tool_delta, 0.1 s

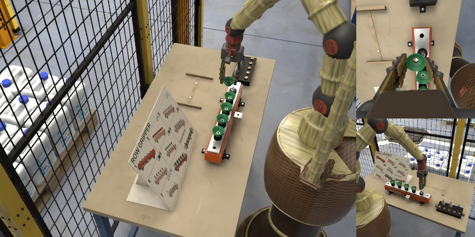R 210 1146 1348, -2 100 1, 95 2 -31, 47. Base. Camera 2136, -2 72 69, 100 2 0

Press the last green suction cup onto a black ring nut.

R507521504499500500491 B500500500
